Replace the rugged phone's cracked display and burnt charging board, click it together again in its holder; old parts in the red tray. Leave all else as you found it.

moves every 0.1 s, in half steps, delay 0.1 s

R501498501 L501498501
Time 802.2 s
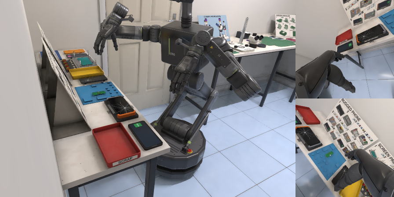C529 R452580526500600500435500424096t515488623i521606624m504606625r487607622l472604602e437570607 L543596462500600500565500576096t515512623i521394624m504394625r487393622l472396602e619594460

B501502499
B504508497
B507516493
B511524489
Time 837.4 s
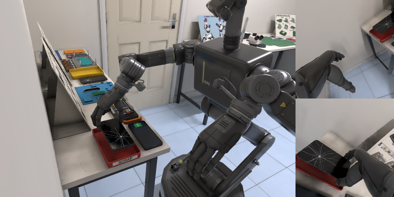C529 R471615410503600495412500452073t515503625i524591625m506591625r490543556l478542551e482586501 L546596349500600500586500552096t515512623i521394624m504394625r487393622l472396602e632585336

R504528500508500505500e505516486
R504538498510500505500
R504536498510500505500
R502526500
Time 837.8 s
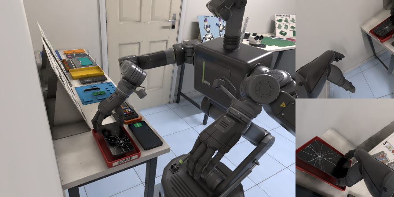C529 R472621409500600500412500453073t515503625i524591625m506591625r490543556l478542551e483589499 L546596349500600500586500552096t515512623i521394624m504394625r487393622l472396602e632585336

R502516502
hold
Rt501534497i499482500m500483498
R500498502t500512500i500494500m500494500
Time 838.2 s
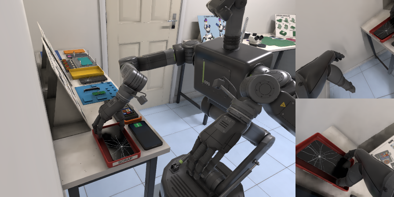C529 R472624409499600502412500453073t515503625i524591625m506591625r490543556l478542551e483590498 L546596349500600500586500552096t515512623i521394624m504394625r487393622l472396602e632585336

Rt500499500i500501500m500501500
Rt500499500i500501500m500501500
Rt500499500i500502500m500502500
Rt500499500i500502500m500502500
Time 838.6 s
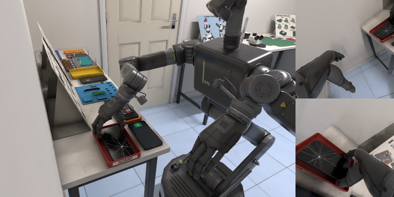C529 R472624409499600502412500453078t515500624i524593625m506593625r490543556l478542551e483590498 L546596349500600500586500552096t515512623i521394624m504394625r487393622l472396602e632585336

Rt500495500i500505500m500506500r500499501l500499501
Rt500494500m500505500r500499502l500500503
Rr500498506l500499504
Rt500494499r500499504
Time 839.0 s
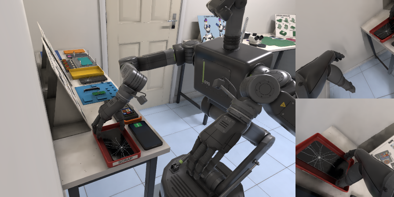C529 R472624409499600502412500453083t515499625i524598625m506595625r490542558l478541553e483590498 L546596349500600500586500552096t515512623i521394624m504394625r487393622l472396602e632585336

Rt500493498m500505500l501498504
Rt500492498m500506500r500498503
Rr500498503l501499503
Rt500491498m500507500r500499503
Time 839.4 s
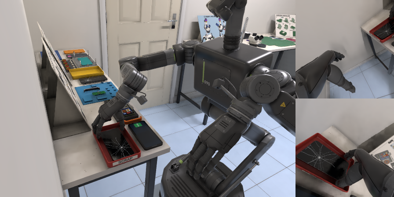C529 R472624409499600502412500453083t515499625i524598625m506595626r490540563l479539558e483590498 L546596349500600500586500552096t515512623i521394624m504394625r487393622l472396602e632585336

Rt500490498
Rm500508499r500501501l500500501
R502490504t500489497r500501501
R502478504t500488497m500509499r500501501
R500466502t500488497m500509499
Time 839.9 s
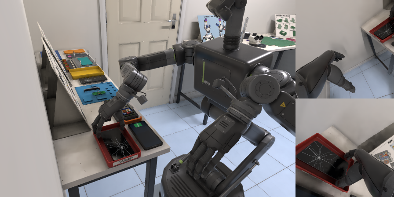C529 R472624409498600502412499453083t515499625i524598625m506596626r490540565l479539559e483590498 L546596349500600500586500552096t515512623i521394624m504394625r487393622l472396602e632585336

R500464502t500489497
R500470502
R502484502t500489497m499509499
hold
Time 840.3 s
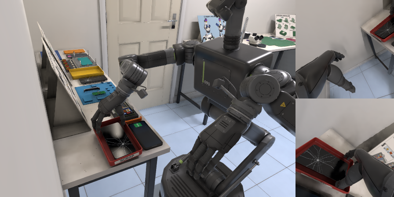C529 R472618409499600502412500453086t515496624i524598625m506597625r490540566l479539560e482587498 L546596349500600500586500552096t515512623i521394624m504394625r487393622l472396602e632585336

Ri500501500
hold
Rt501499500m500502500
Rt501498500i499502500m500495499
Rt501496500i497504500m499473492
Rt500494499i493506499m499452471
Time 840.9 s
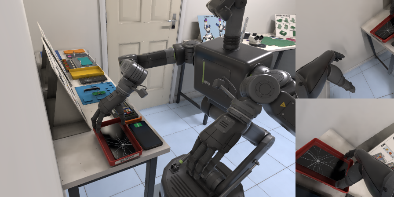C529 R472617409499600502412500452086t515496624i524598626m506597625r490540566l479539560e482586497 L546596349500600500586500552096t515512623i521394624m504394625r487393622l472396602e632585336

Rt500494499i493505498m500457455
hold
hold
Rm501498493
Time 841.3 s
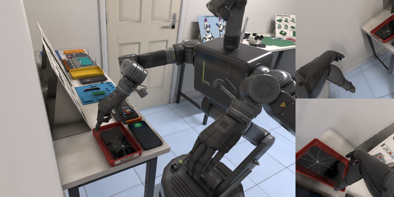C529 R472617409499600502412500453071t515489623i516603625m505546587r490540566l479539560e482586497 L546596349500600500586500552096t515512623i521394624m504394625r487393622l472396602e632585336

Rm501500495
hold
R501498506500502500500t500508501i500496501
R503498516498514500500t500514502i500491501
